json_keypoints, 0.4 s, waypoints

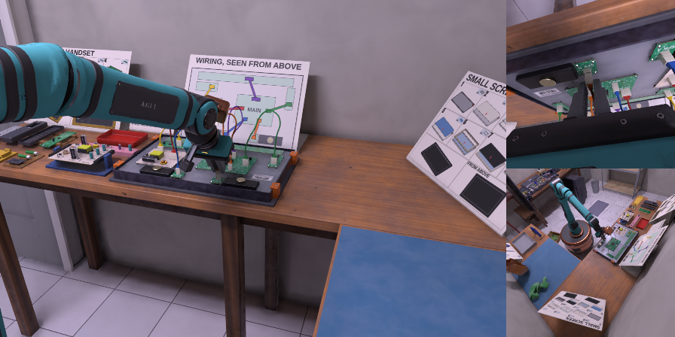R 748 13 866, 54 8 -84, -14 99 0, 11. Base. Camera -105 -508 1347, 81 40 -44, 44 -90 -1
{"arm": {"points": [683.7, 4.1, 966.7, 750.2, -2.1, 865.8, 745.7, 28.9, 865.8]}, "base": [0.0, 0.0, 0.000]}

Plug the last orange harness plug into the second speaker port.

{"arm": {"points": [684.8, 4.5, 962.7, 750.8, -0.4, 861.6, 746.8, 27.8, 861.6]}, "base": [0.0, -0.1, 0.000]}
